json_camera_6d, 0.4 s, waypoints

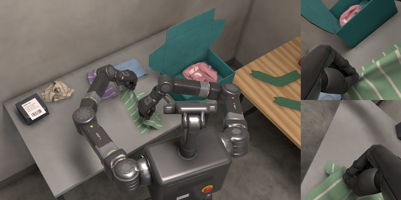R -13 85 1775, 4 57 82, -91 36 -20, 0, tips 14 42 123, 21 46 124, 3 48 125, -13 47 122, -28 49 109. L -96 -64 1881, 9 54 84, -86 47 -21, 0, tips 13 -44 123, 22 -48 125, 4 -49 126, -12 -47 122, -28 -49 109. Base. Camera 1560, 3 -60 -80
{"right": {"position": [-0.013, 0.085, 1.775], "rotation": [0.411, 0.741, -0.532, -0.911, 0.360, -0.203], "gripper": 0.000, "thumb": [0.014, 0.042, 0.123], "index": [0.021, 0.046, 0.124], "middle": [0.003, 0.048, 0.125], "ring": [-0.013, 0.047, 0.122], "little": [-0.028, 0.049, 0.109]}, "left": {"position": [-0.096, -0.064, 1.881], "rotation": [0.507, 0.701, -0.502, -0.857, 0.472, -0.207], "gripper": 0.000, "thumb": [0.013, -0.044, 0.123], "index": [0.022, -0.048, 0.125], "middle": [0.004, -0.049, 0.126], "ring": [-0.012, -0.047, 0.122], "little": [-0.028, -0.049, 0.109]}, "base": [0.000, 0.000, 0.000]}

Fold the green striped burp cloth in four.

{"right": {"position": [-0.025, 0.072, 1.739], "rotation": [0.494, 0.707, -0.505, -0.861, 0.476, -0.176], "gripper": 0.000, "thumb": [0.022, 0.081, 0.098], "index": [0.018, 0.023, 0.111], "middle": [0.006, 0.033, 0.118], "ring": [-0.013, 0.047, 0.122], "little": [-0.028, 0.049, 0.109]}, "left": {"position": [-0.124, -0.070, 1.841], "rotation": [0.548, 0.682, -0.484, -0.824, 0.540, -0.172], "gripper": 0.000, "thumb": [0.022, -0.084, 0.096], "index": [0.018, -0.023, 0.110], "middle": [0.005, -0.034, 0.118], "ring": [-0.012, -0.046, 0.122], "little": [-0.028, -0.049, 0.109]}, "base": [0.000, 0.000, 0.000]}
